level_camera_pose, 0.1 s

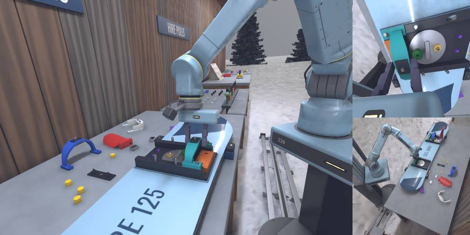R 23 211 455, -7 99 -15, -92 0 39, 36. Base. Camera 325, -2 30 95, 100 7 0
R506553364493599485408500539036 B500500500

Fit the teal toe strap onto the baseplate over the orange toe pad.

R506552364492599485408499539044
